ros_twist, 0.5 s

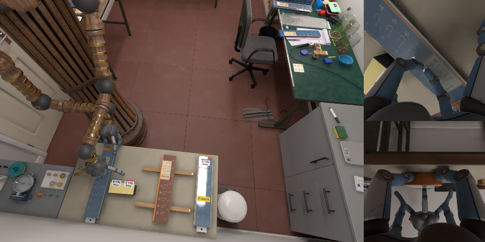R 517 -108 51, 60 -53 -60, 79 25 57, 124, tips 0 -51 178, 51 -3 178, 1 92 179, -92 -1 179. L 640 -215 45, 16 -14 -98, -68 -74 0, 195, tips 0 147 156, 14 -1 172, 0 -139 161, -10 3 169. Base. Camera 1106 82 1262, -35 26 -90, 59 81 0

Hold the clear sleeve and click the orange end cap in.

right_twist: {linear: {x: -0.012, y: 0.012, z: 0.000}, angular: {x: -0.01, y: 0.00, z: 0.00}}
right_gripper: {position: 0.116}
right_thumb: {thumb_x: 0.000, thumb_y: 0.000, thumb_z: 0.000}
right_index: {index_x: 0.000, index_y: 0.000, index_z: 0.000}
right_middle: {middle_x: 0.000, middle_y: 0.000, middle_z: 0.000}
right_ring: {ring_x: 0.000, ring_y: 0.000, ring_z: 0.000}
left_twist: {linear: {x: 0.000, y: 0.000, z: 0.000}, angular: {x: 0.00, y: 0.00, z: 0.00}}
left_gripper: {position: 0.195}
left_thumb: {thumb_x: 0.000, thumb_y: 0.000, thumb_z: 0.000}
left_index: {index_x: 0.000, index_y: 0.000, index_z: 0.000}
left_middle: {middle_x: 0.000, middle_y: 0.000, middle_z: 0.000}
left_ring: {ring_x: 0.000, ring_y: 0.000, ring_z: 0.000}
cmd_vel: {linear: {x: 0.000, y: 0.000}, angular: {z: 0.000}}
